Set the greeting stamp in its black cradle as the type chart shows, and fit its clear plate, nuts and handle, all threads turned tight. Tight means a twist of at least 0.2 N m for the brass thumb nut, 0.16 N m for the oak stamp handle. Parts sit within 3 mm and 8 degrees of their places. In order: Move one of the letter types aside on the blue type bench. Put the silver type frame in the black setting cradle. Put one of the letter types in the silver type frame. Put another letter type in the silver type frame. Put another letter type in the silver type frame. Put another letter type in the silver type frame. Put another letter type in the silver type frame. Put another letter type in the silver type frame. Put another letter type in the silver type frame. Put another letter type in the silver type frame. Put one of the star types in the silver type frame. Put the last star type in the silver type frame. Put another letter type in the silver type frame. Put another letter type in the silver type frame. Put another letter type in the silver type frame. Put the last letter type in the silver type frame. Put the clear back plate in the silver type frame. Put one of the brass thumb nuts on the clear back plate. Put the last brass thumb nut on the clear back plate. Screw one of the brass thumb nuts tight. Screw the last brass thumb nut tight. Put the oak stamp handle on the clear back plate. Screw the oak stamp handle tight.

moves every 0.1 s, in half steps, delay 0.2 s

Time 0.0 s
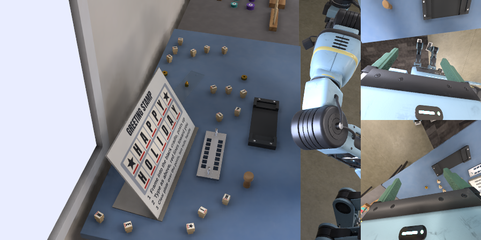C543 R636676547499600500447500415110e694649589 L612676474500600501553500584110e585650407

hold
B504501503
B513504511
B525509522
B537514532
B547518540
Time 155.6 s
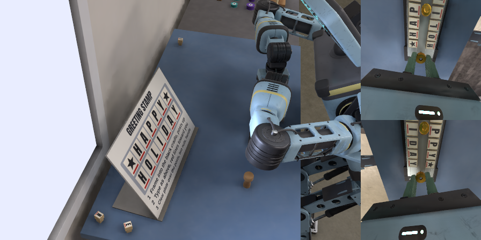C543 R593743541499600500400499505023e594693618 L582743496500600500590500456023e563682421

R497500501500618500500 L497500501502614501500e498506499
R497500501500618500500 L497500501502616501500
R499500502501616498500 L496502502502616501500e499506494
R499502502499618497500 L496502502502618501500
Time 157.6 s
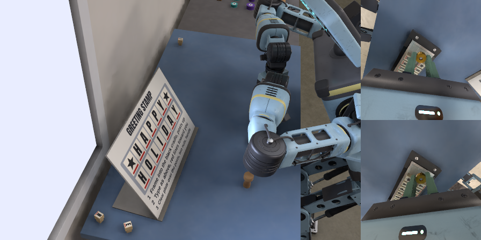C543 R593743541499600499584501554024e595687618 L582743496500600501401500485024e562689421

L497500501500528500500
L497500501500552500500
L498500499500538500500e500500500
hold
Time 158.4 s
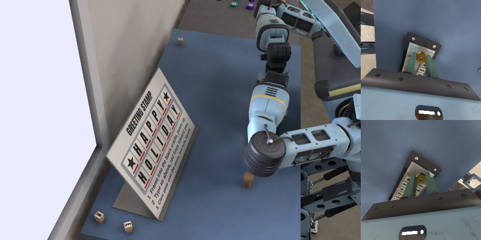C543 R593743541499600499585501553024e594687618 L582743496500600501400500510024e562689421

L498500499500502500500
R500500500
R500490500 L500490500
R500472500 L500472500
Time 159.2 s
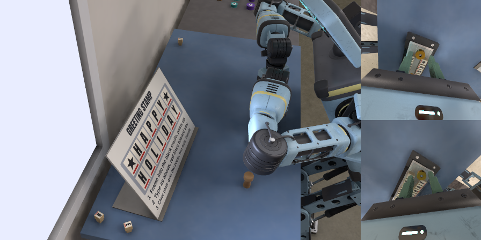C543 R592734543499600500585501552046e596683620 L582736495500600500400500501046e564684419

R488472618500500500532 L489498465500400500500
R487492627 L487500465498396499500
R487504632 L486500463498396499500e527492458
R487506632 L486500463498396499500e529490459
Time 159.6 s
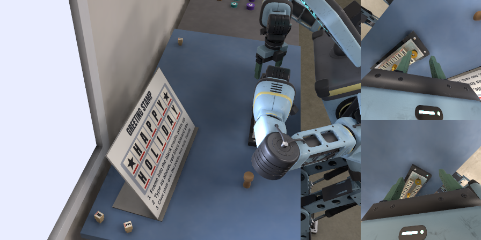C543 R591723564499600499585501552100e614682640 L579732488500600501423500437046e569682410

R488506623 L488500464500396500500e529496462
R488506616 L488500464500396500500e529500462
R491504592 L488500464498396499500e528498468
R493504562 L485500464498396499500e528500468
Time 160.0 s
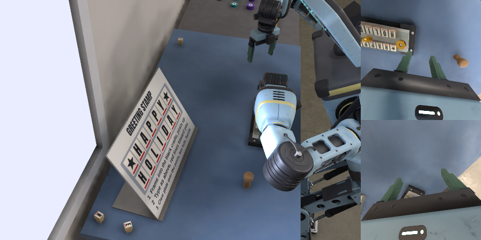C543 R589724589499600498585501552100e631686651 L576732480500600501482501402046e574681403

R495504534 L486500463498396499500e529502469
R497502515 L486500463500396500500e531504470
L486500463500396500500e532506468
L486500463498396499500e530504472
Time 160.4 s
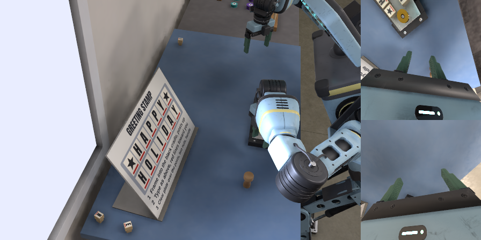C543 R587725603499600499585501552100e642689655 L573732472500600501559501419046e581681395

L488502464498396499500
L487500465498398499500
L487500465500396500500
L486500463500394500500
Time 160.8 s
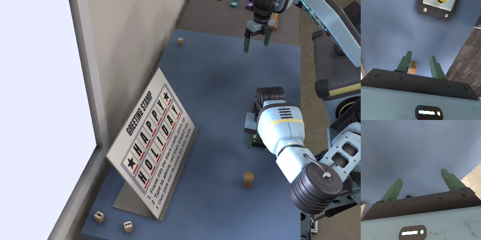C543 R587725604499600499585501552100e642689655 L570732463500600501600500495046e589683387

L486500463498396499500e528508478
L486500463498396499500e529502481
L488500464500396500500
L488500464500396500500
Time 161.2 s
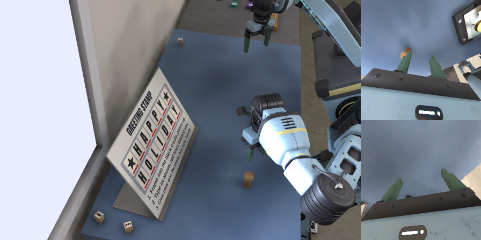C543 R587725604499600499585501552100e642689655 L567732456500600501579500561046e594685383

L487500465500400500500
L487502468501410498500
R500500500 L491512477499432497500
L496526488498462499500
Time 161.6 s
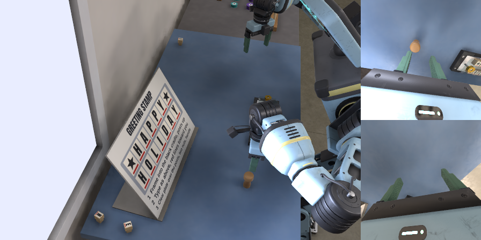C543 R587725604499600499585501552100e642689655 L564732447499600501512499599046e600687379

L499526494500484500500
hold
L500502500
hold
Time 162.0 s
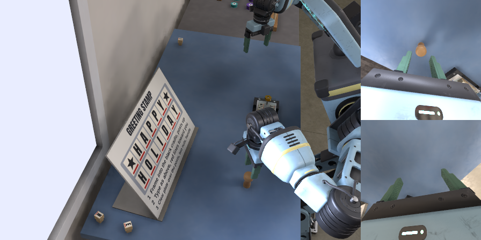C543 R587725604499600499585501552100e642689655 L563737444500600501477499597046e603690378

hold
L497512501
L494524501
L494532501
L497534501e502500501
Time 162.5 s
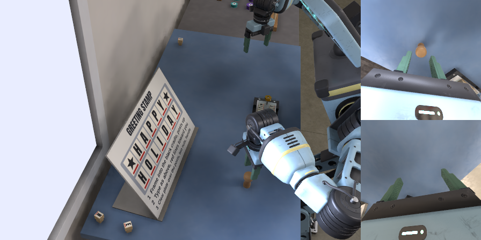C543 R587725604499600499585501552100e642689655 L563738444500600501477499597046e602690378

L500532500
L500524500499500502473
L502516501
L500504500
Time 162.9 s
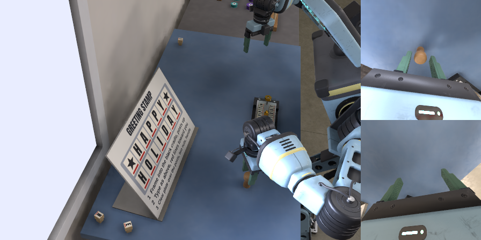C543 R587725604499600499585501552100e642689655 L562745444500600501477499597046e602691378

hold
L500498500
L500484500
L501464503
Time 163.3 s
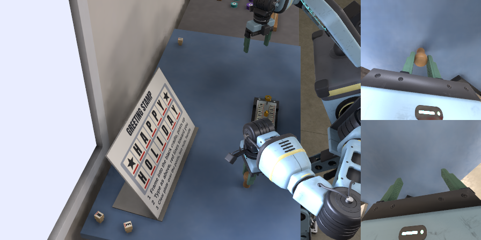C543 R587725604499600499585501552100e642689655 L562746444500600500477500597030e602691378

L503438509500498500500
L508418522500496500500
L516416549500492500500
L525428576499488497500e445442541
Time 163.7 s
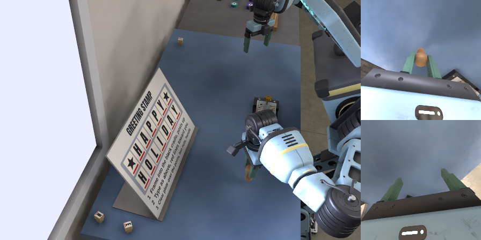C543 R587725604499600499585501552100e642689655 L563736446499600501476499597030e601689378

L532454599499484497500
L534478610500482500500
L539494613500482500500
L540500616501480498500e428448597
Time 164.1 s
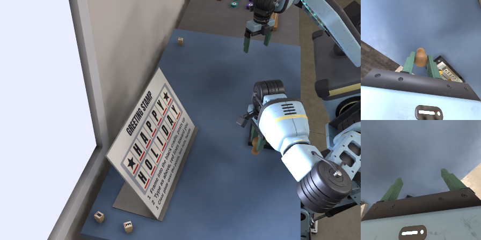C543 R587725604499600499585501552100e642689655 L570722467499600500465500594030e586675392

L537502616501480498500e436448607
L537500616502482501500e444454616
L537500616502482501500e454458623
L536500614503480499500e466464623
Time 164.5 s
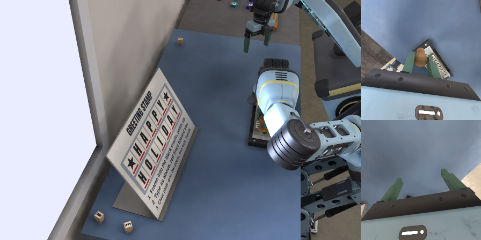C543 R587725604499600499585501552100e642689655 L577722489500600500453500588030e574666409

L532502602503482499500e478474612
L528506587502486501500e488480597
L517516556502492501500e492494564
L505524525501496498500e493506529
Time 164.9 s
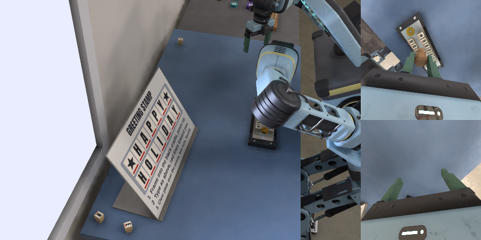C543 R587725604499600499585501552100e642689655 L586722513500600500442500581030e567658436

L500518507
hold
hold
R500500500
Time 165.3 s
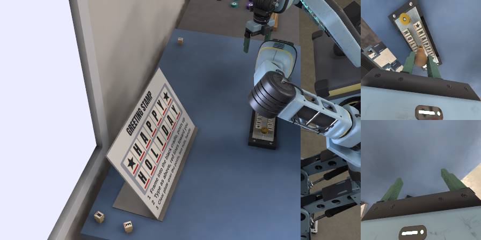C543 R587725604499600499585501552100e642689655 L587726518500600500439500580030e566658445

L500502500500498500500
L500508500500480500500
L501512503500466500500
L501512503500476500500
L500510500
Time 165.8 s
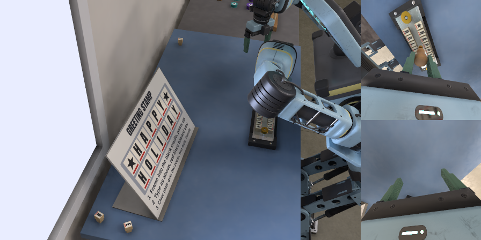C543 R587725604499600499585501552100e642689655 L587727519500600500432500573030e566658445

L501512498
L500512500500508500500
L500512500500550500500
L500512500500594500500e486530500
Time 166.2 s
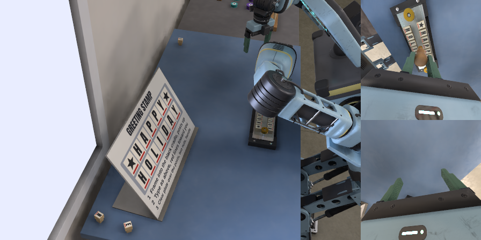C543 R587725604499600499585501552100e642689655 L587729519500600501428499569030e565658446

L498512499500614500500e486532500
L498512499500620500500e484536499
L497512501500618500500e484538502
L499504502502618501500e488530500
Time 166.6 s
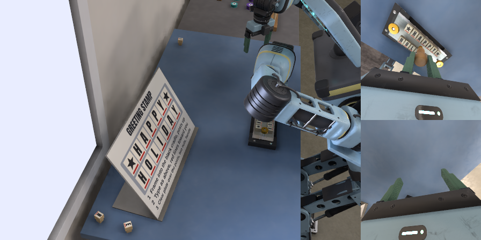C543 R587725604499600499585501552100e642689655 L587730519500600500499500600030e562665446

L500504500502618501500
L500504500500618500500
L500504500500618500500e492528505
L500502500500618500500
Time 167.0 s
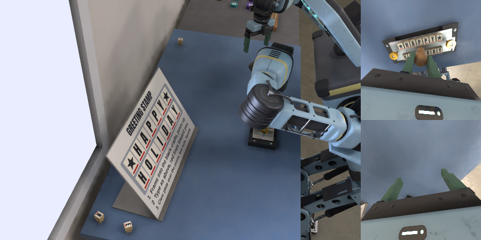C543 R587725604499600499585501552100e642689655 L587730519499600501578500563030e560671447

L500502500500616500500
L500502500500618500500e494526506
L500502500500618500500
L500502500500618500500
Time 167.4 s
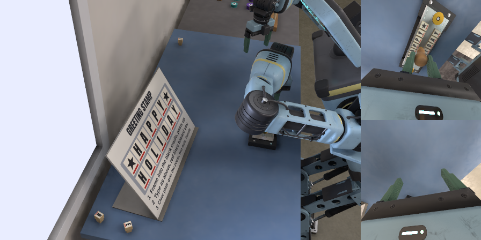C543 R587725604499600499585501552100e642689655 L588730519499600501598501479030e558677447

L500502500500618500500e496520502
L500502500500618500500
L497502501500616500500
L497502501500616500500e496524502
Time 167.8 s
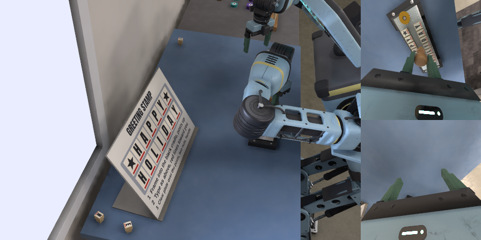C543 R587725604499600499585501552100e642689655 L588730519499600501554501416030e558681448

L497502501500618500500
L499502502500618500500e496522502
L497502501500618500500
L499502502500618500500e498518503
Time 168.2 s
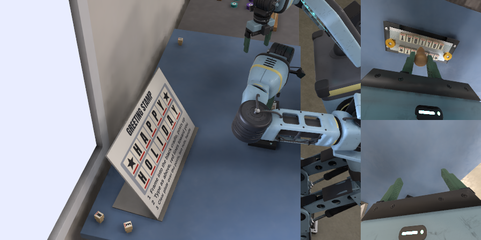C543 R587725604499600499585501552100e642689655 L588730519500600500469500405030e557686448

L499502502502618501500
L498502503502610501500
L498502503500568500500
L498502503500524500500
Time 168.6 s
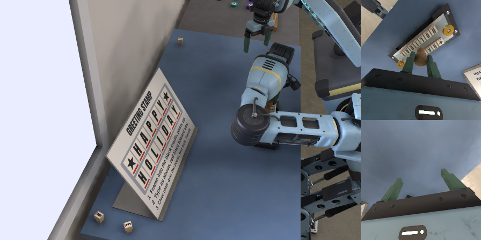C543 R587725604499600499585501552100e642689655 L588730518500600500407500464030e556690449

hold
hold
L498502503500450500510e504456491
L498502503500400500508
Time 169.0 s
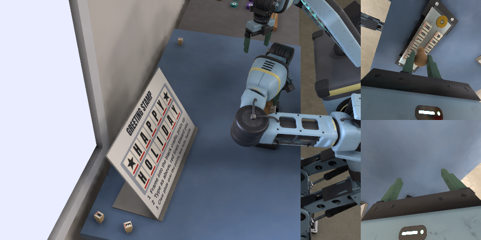C543 R587725604499600499585501552100e642689655 L588730518500600500401500484030e556692450

L499500502500382500500e504464493
L500498500500382500500
L501496498500384500500
L500498500500384500500e504474493
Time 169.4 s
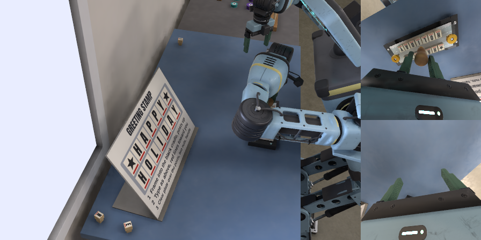C543 R587725604499600499585501552100e642689655 L587730519500600500436500423038e557684449

L500500500500384500500
L500498500500384500500
L500498500500390500500
L500500500500396500500
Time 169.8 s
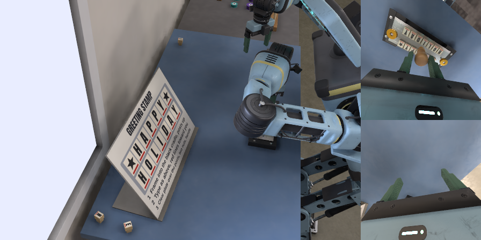C543 R587725604499600499585501552100e642689655 L587730519500600500519500402038e558679447

L500500500500392500500
L500500500500388500500
L500500500500386500500
L500500500500384500500
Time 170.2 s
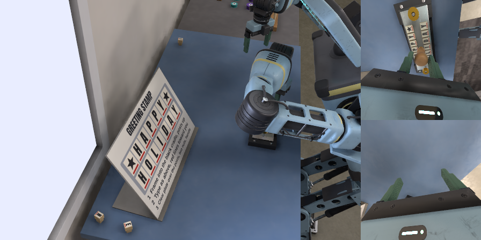C543 R587725604499600499585501552100e642689655 L587730519500600501586501448038e559675447

L500500500500382500500e509468497
L501500498500382500500
L500500500500382500500
L500500500501384498500e511472498
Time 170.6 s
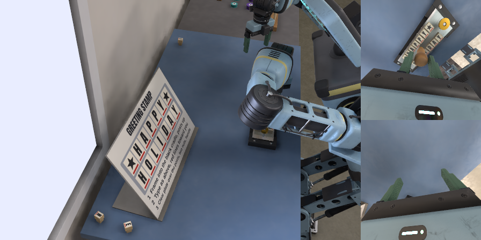C543 R587725604499600499585501552100e642689655 L587730519499600501594501534038e560670447

L500498500501384498500
L500500500500382500500
L500500500498384499500e515466503
L500500500500384500500
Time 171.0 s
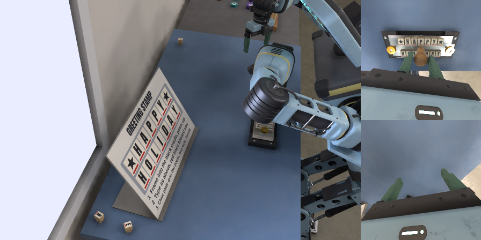C543 R587725604499600499585501552100e642689655 L587730519499600501521499598038e563662446

L500500500500384500500
L498500499500386500481e518466502
L498500499500454500500
L500498500502548501500
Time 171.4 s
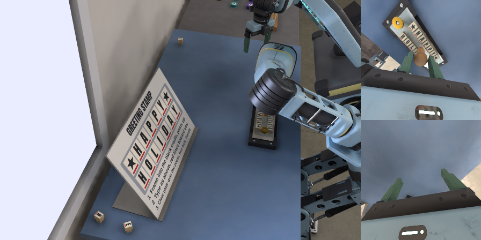C543 R587725604499600499585501552100e642689655 L587730519500600500446500584037e566657447

L502498501501604498500e483532494
L500500500500616500500
L499498502502618501500
L499498502500618500500e487530499
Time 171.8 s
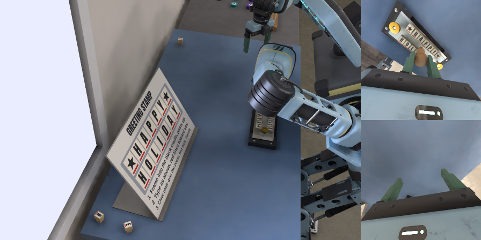C543 R587725604499600499585501552100e642689655 L587730519500600500492500600030e564660447

L500498500501616498500
L502498501503616499500e489528495
L502500501503618499500
L502498501501618498500
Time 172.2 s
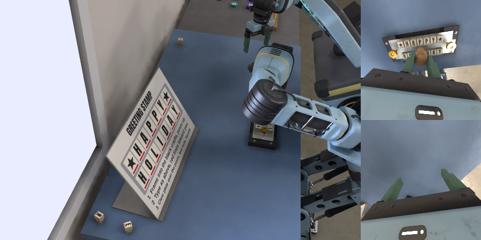C543 R587725604499600499585501552100e642689655 L587730519500600500565500576030e562665446

L500498500500616500500e491526499
L500498500500616500500
L500500500500618500500e493524500
L500498500500618500500
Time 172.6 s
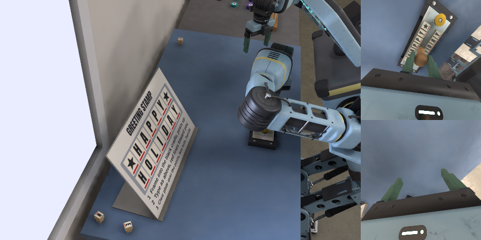C543 R587725604499600499585501552100e642689655 L587730519499600501600501497030e560672447

L500498500500618500500
L500498500500616500500e494522501
L500498500500616500500
L501500503500618500500e495520504
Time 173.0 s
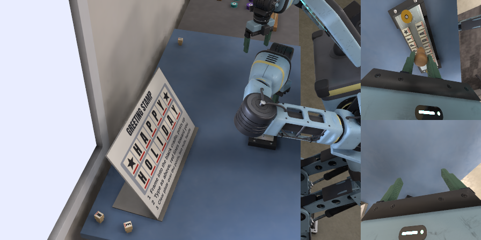C543 R587725604499600499585501552100e642689655 L587730519500600501560501420030e558678447

L501500503500618500500
L500498500500618500500
L500498500500618500500e496520502
L499498502500616500500
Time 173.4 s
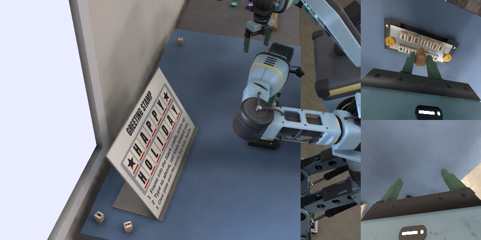C543 R587725604499600499585501552100e642689655 L587730519500600501464501407030e557684448

L499498502499616502500e497516505
L499498502502614501500
L501498503502582501500
L501498503500534500500
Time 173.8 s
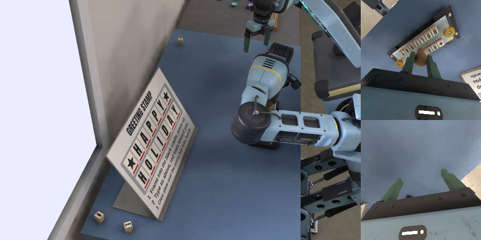C543 R587725604499600499585501552100e642689655 L587730519500600500409500459030e557687449

L501498503500508500500
hold
L501498503502498501510
L501498503502462501508e500488496
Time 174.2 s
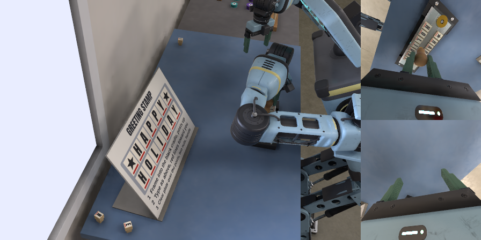C543 R587725604499600499585501552100e642689655 L587730518500600500401500484030e556690449

L500500500500416500500
L498500499499390497500e503478492
L500500500501384498500
L500500500500382500500
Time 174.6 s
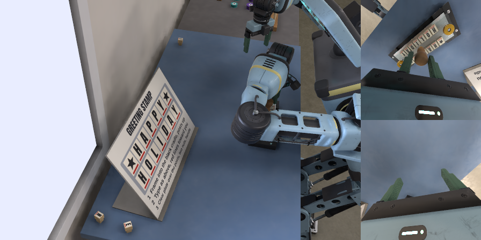C543 R587725604499600499585501552100e642689655 L587730519500600501423500436038e557686449

L500500500500384500500
L500500500500384500500e506474499
L501500498498384499500
L501500498498382499500
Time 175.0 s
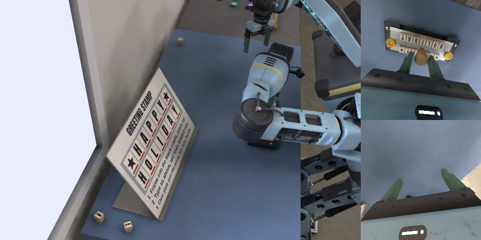C543 R587725604499600499585501552100e642689655 L587730519500600501490501401038e557684448

L500500500500382500500e505476496
L499500502500382500500
L500500500500382500500e507474497
L500500500500382500500
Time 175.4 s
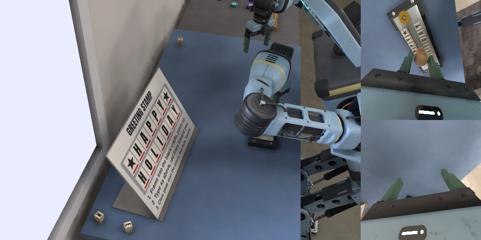C543 R587725604499600499585501552100e642689655 L587730519499600501572501430038e558678447

L500500500500384500500e508472495
L500500500500384500500
L500500500500384500500
L500500500501384498500e511470498
